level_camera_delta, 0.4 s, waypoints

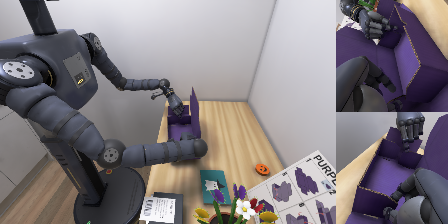R 39 617 568, -27 93 25, 10 -24 97, 0, tips 15 41 123, 17 53 124, 6 45 63, -10 43 55, -22 42 50. L 53 589 793, 50 86 -9, -10 16 98, 6, tips 15 -32 123, 16 -63 125, 7 -43 67, -10 -41 59, -22 -40 54. Base. Camera 660, -2 57 82, 100 4 0

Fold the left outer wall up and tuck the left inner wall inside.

R497512497499500504500t504524489i505476487m500500500r500500501l500500500 L485457508494487506512t500509501i500492501m499500504r500501505l501501505 B500500500
